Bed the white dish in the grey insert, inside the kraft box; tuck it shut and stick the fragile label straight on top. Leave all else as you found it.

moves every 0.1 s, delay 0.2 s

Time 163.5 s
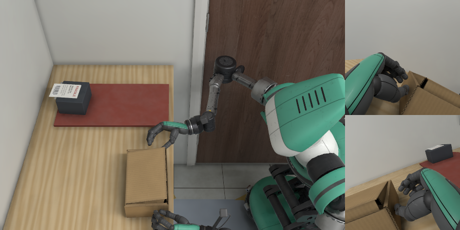C548 R487784468439538430421465550029t513526624i521570625m504569625r488570622l473572609e565783572 L493787399428514568566545560010t514465624i521439625m504440626r487439622l472437609e619835373

Lt503506501
Rt505495501
Rt505495501 L501500505t503507501
R500499498499500498500 L500499505500500499500
R499496498500500495500t506495502 L499496504501500497500t504507502
R496492498500500492500 L497491504501500495500t504508502e483487497
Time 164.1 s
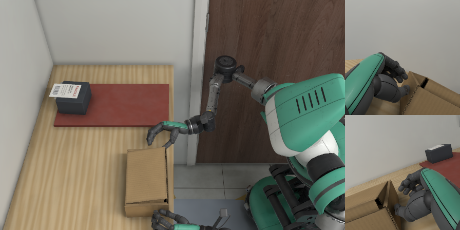C548 R487784469439538430421465550029t514526624i521570625m504569625r488570622l473572609e565783572 L493787399428515568566545560011t515465624i521439625m504440626r487439622l472437609e619835373

R494489498500500489500t506494502 L494488504501501492500e478482496
R491487498500500486500t506493501 L492485503500501489500t504509502e474478497
R489485497501500484500t506492501 L490484503501500488500e470476499
R488485497501500483500t506491501 L488484503501500488500t504510502
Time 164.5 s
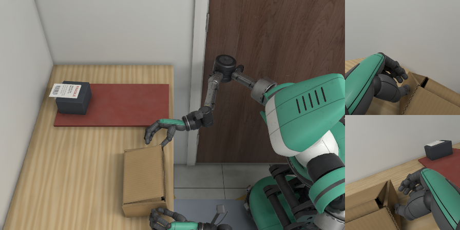C548 R484782469444546431417475550027t515527624i521570625m504569625r488570622l473572609e564781571 L491783399430520568570539560010t515465624i521439625m504440626r487439622l472437609e615832372

R488486497500500482500e481485473 L487485503501500487500
R487487497500500482500 L486485503501500487500
R486487497500500482500t506491501 L486485504501500487500t504510502
R486489497501500483500 L485487504501500488500
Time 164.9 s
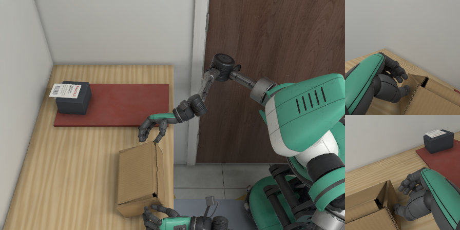C548 R479777468457558431414495550029t515526624i521570625m504569625r488570622l473572609e560775566 L486778399434531568575525561012t515466624i521439625m504440626r487439622l472437609e606823370

R486490497501500484500 L485489504501501489500
R487492496500500485500t506491502 L486491503501501489500t505510502
R488494496500500487500 L488492503501500490500
R489495496500500488500 L488493504500500491500
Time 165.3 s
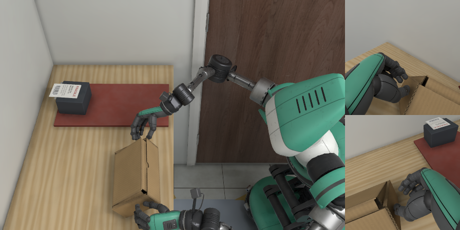C548 R473773468472568432415515550029t515525624i521570625m504569625r488570622l473572609e556770558 L479774399440541569579512561012t515467624i521439625m504440626r487439622l472437609e597813371

R490496497500500487500t506491501 L488494504500500491500
R490497496500500488500t506490501 L488494504501500491500t504511503
R491497496500500489500 L490495504501500492500
R493498496500500490500 L492496505501500493500
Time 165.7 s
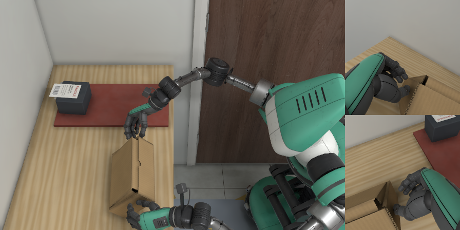C548 R468771468484572432419530550030t515525625i521570625m504569625r488570622l473572609e552766550 L474771398446548569579501561012t515467624i521439625m504440626r487439622l472437609e591803374

R495499496500500491500 L493497505500500494500t505511502
R497500496500500494500 L495498505500500496500
hold
hold
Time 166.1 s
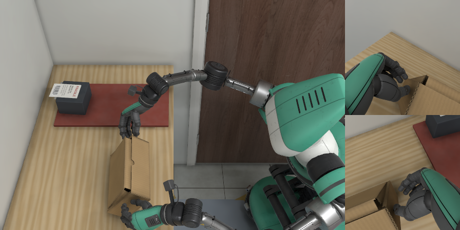C548 R464771468494574433423540550030t515525624i521570625m504569625r488570622l473572609e549763541 L470770398451553569579493561012t515466625i521439625m504440626r487439622l472437609e586795377

Lt504512502
hold
R505500497
R507501497500500503500 L505500505501501502500
R510501497500500506500e499504497 L509501506501501505500t504512501
R514502497499500510500t507490501e501506507 L514503506500501508500
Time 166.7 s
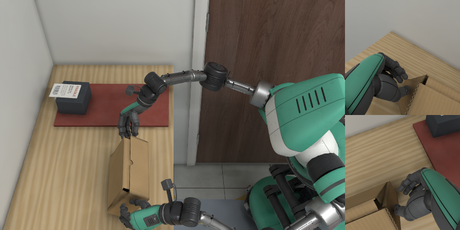C548 R464771468495574433424541551030t515525624i521570625m504569625r488570622l473572609e549763539 L470770398451554569579493561012t515467625i521439625m504440626r487439622l472437609e586793378

R518504497499500513500 L516504506500500510500
R521505497499500516500 L518505506500500512500t504512502
R522507498499500517500 L520507506500501513500
R523508498498499518500 L521510506500501514500
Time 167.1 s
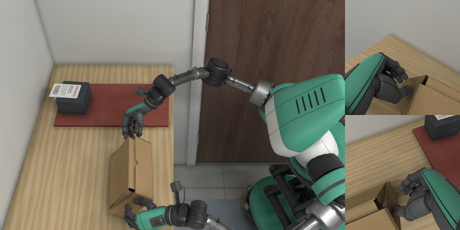C548 R467771468485572433420531551030t515525624i521570625m504569625r488570622l473572609e551764548 L474771398447549569579500561013t515468624i521439625m504440626r487439622l472437609e589801375

R523510498498499519500 L521511506500501514500
R523512498498500520500 L520513507500501514500e519528499
R521513498499500519500 L517514507500501515500t505511503e519525501
R518514499499500518500t506490501 L513515508500502514500e516523505
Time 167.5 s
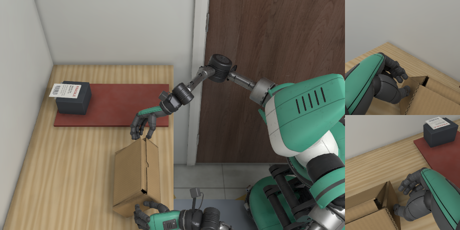C548 R474774469468566432414510551030t515525624i521570625m504569625r488570622l473572609e556770560 L481774399439539568578515561013t515468624i521439625m504440626r487439622l472437609e598814371

R515514500499501518500 L510516509500502513500
R512515501498501517500 L505516510500503512500
R509514501499501515500 L502515510500503512500
R507513501499501513500 L500513510500503511500
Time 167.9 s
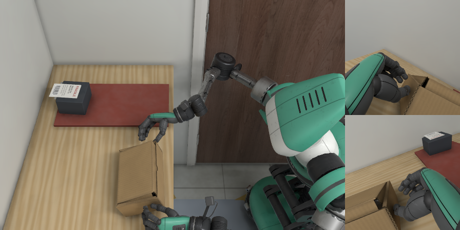C548 R480778470451555432415488552030t515524624i521570625m504569625r488570622l473572609e561775567 L486779399433528569574530560013t515467624i521439625m504440626r487439622l472437609e607824371

R507511500499501512500 L500512510500502509500
R506510499499501510500t507489501 L501511509501502507500
R506508498499500508500 L503509508501501506500
R505506497499500506500 L504506507501501504500
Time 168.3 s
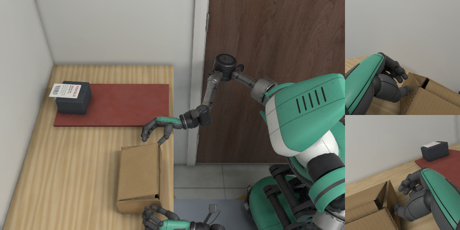C548 R482782471440544433420472553030t515524624i521570625m504569625r488570622l473572609e564780571 L486784401432519571571541558013t515467625i521439625m504440626r487439622l472437609e611829372

R505503497499500504500 L503504507500501503500
R503502499 L502501505
R502501502 L502501502
R502500506t507491502 L502500498
